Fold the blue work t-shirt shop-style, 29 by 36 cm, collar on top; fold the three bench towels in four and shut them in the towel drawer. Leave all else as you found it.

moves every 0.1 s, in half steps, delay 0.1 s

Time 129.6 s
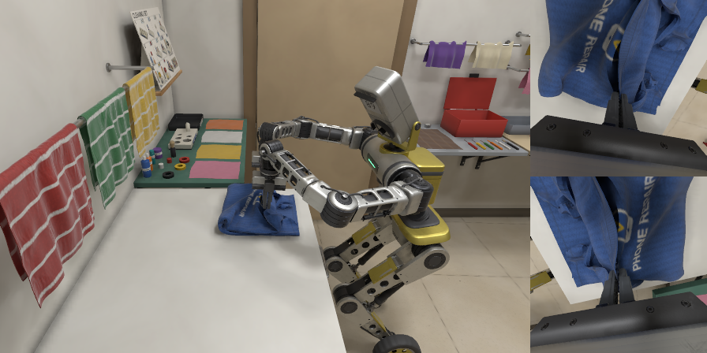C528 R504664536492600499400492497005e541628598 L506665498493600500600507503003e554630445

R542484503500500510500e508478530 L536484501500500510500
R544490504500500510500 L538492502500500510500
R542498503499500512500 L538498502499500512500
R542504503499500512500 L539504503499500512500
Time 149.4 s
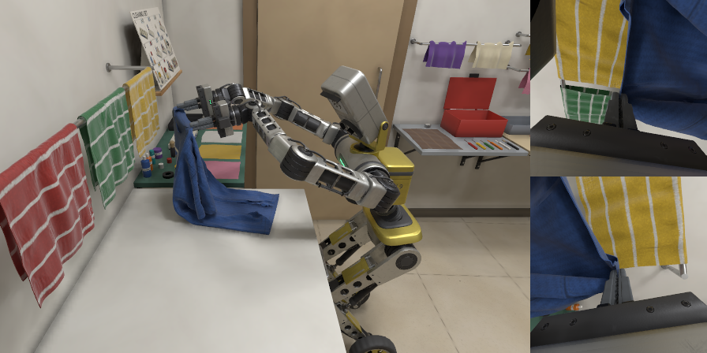C528 R422593548406517471483401495002e521612611 L440599513406518470517598505003e525607468

hold
hold
hold
hold
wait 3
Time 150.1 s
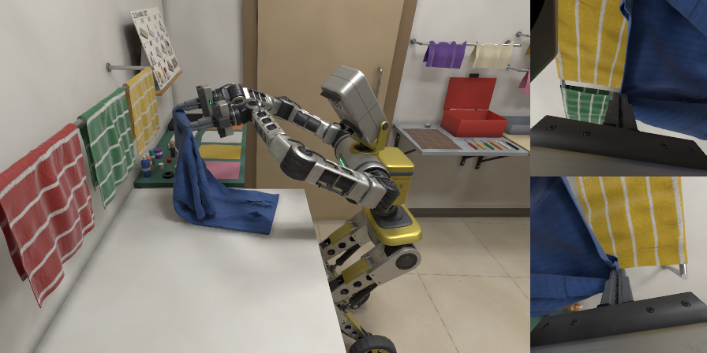C528 R422594548406517471483401495002e521612611 L440599513406517470517598505003e525607468

hold
hold
R502514501e503498507 L498512499501500498500
R503528502501500498500 L496524499
R508538503503502495500 L497534498502502497500
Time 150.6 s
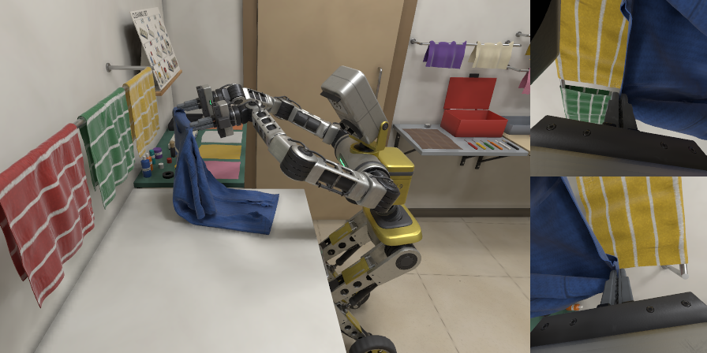C528 R422595548406517471483401495002e521612612 L440599513406518470517598505003e525607468

R513542502504504491500 L499534494503506492500
R527534497504508491500 L508528489504508491500
R539526493504510491500 L519520484502510490500
R551518490502512490500 L527514480502512490500
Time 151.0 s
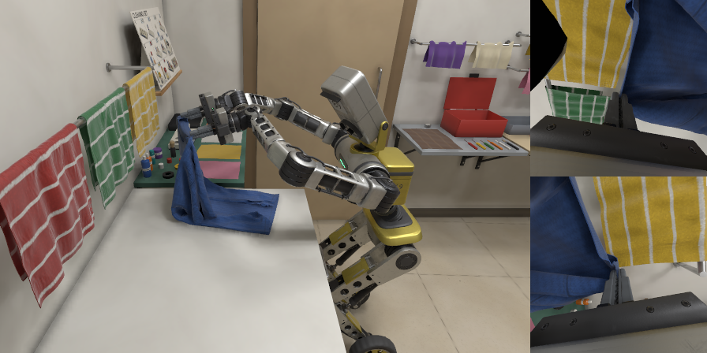C528 R426603548406523474478403494002e522613614 L440606512406523474522597506003e525610463

R557516489501512488500 L531512477502514490500
R560516488502514490500 L534514480502514490500
R559518490504512488500 L535514481502512490500
R557518489504510488500 L535514485502508487500
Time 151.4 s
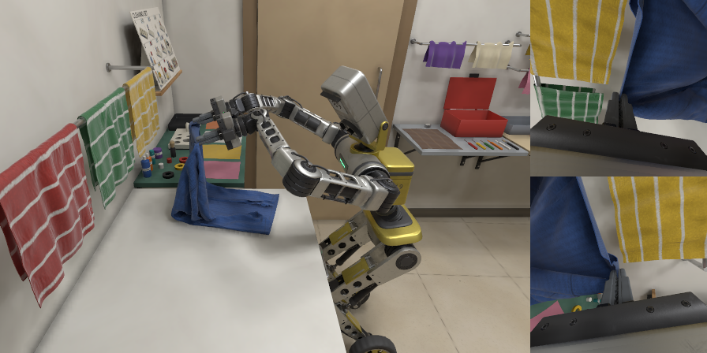C528 R439607545406531484469405495002e523610615 L448610507406532485531595505003e528612450

R553520491502508487500e507482497 L535516488500506486500
R552522492500506486500 L537516489500506486500
R553520494500506486500 L539516490502506487500e514496476
R552520495502506487500 L539518490502504487500
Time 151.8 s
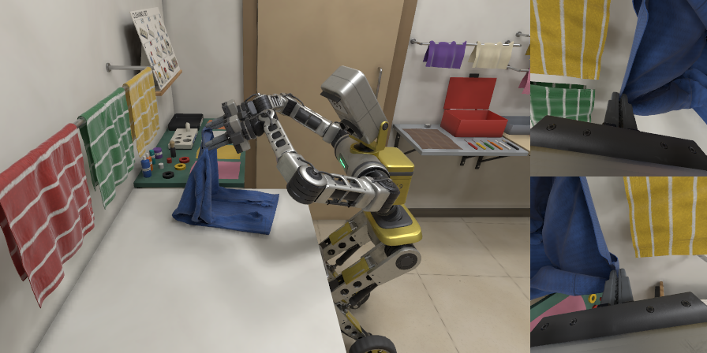C528 R450611544409539489461408496002e524608615 L455613504409540490540592504003e530613446

R552520495503506485500 L540516492502504487500
R552520495502506484500 L542516496500506486500
R551522494500506486500 L542518496500506486500
R548524497502506487500 L541522497500506486500
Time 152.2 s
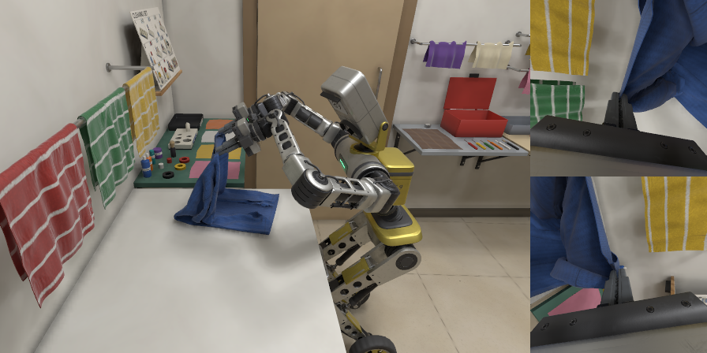C528 R461615543413549494451413497002e525606614 L464616503413549494548587504003e532613441

R548524497502504487500e504488498 L541522497500504486500
R547526499500502486500 L541524497500502486500
R546530501502502484500 L541526497502500484500
R546534501501500481500 L542530500503500482500
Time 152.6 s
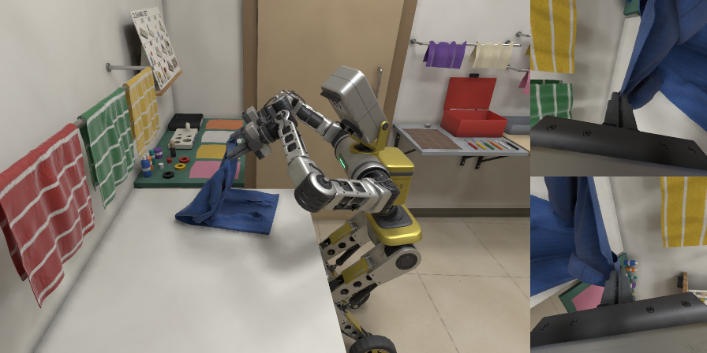C528 R472620542418557497443418498002e525604614 L473621502418557497557582502003e534613437

R544532499500500483500 L542532500500500483500
R543534501502500484500 L542534500500500483500
R543536501502500484500 L542534500500500483500
R543538501500500483500 L543536501500500483500
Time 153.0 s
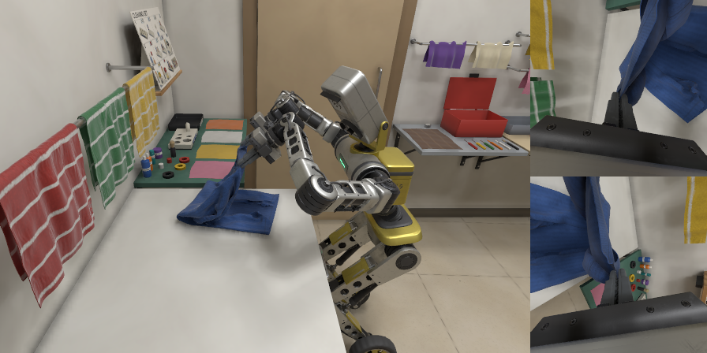C528 R482628542425567497434425497002e525605614 L482628502426567497567574503003e534615436

R540538502500500483500 L540536502502500484500
R532532500500500486500 L533532501502500487500
R523522499501500491500 L524524500500500490500e503500495
R513512499502500494500 L513512499499500494500
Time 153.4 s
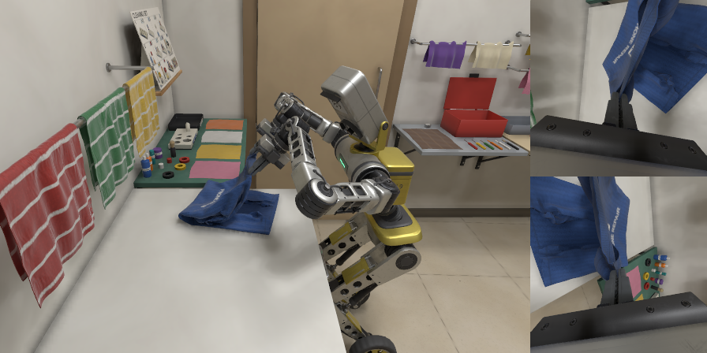C528 R490635542434575497425433497002e524607615 L491635502434575498575566503003e534617435

R504504501 L504502501
hold
hold
hold
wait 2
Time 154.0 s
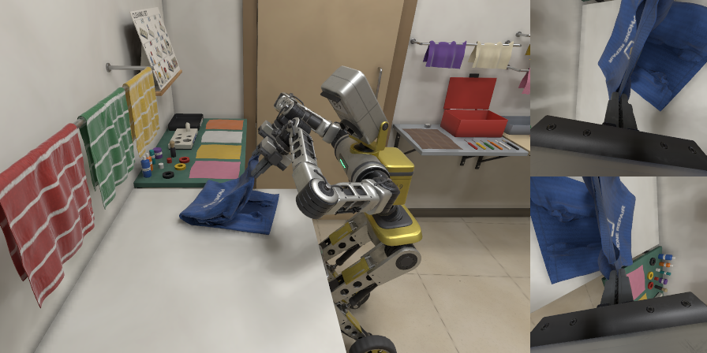C528 R492637542435576498424435496002e524608614 L492637502435576498576565503003e535616435

hold
R508510499500502497500 L506510499500502497500
R517520497499504494500 L512520496499502494500
R527530497500504493500e497500493 L519530494501504491500
R532536496500506490500e496500492 L523536494501506488500
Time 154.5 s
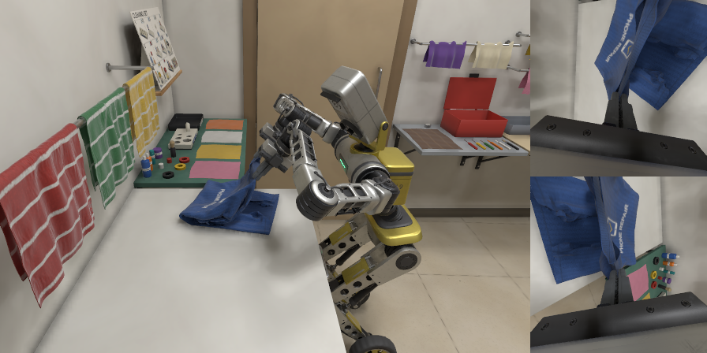C528 R495641542438578499422438498002e524608613 L495641501438578499578562502003e535618433

R535540495499506487500 L525540496501506488500
R533542494499506487500 L525540496499506487500
R532540496499506487500 L522540496499506487500
R531538497501506488500 L522538496500506490500
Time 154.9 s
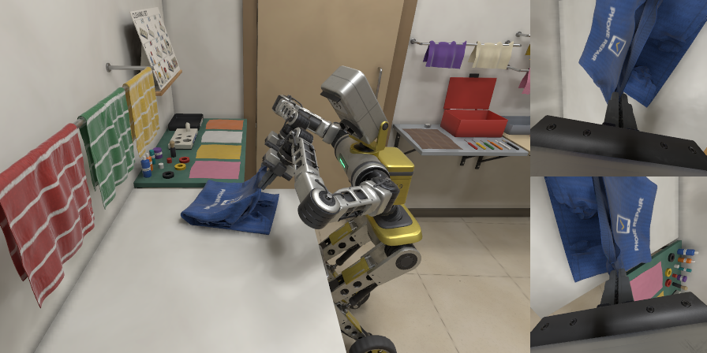C528 R502649541444583501417444502002e522609612 L499648501444583501583556498003e536621431

R530538496500506490500 L522538496500504490500
R528538495500504490500 L522538496500504490500
R527538497500504490500 L521538498500506490500
R527536497500506490500 L518538498500506490500
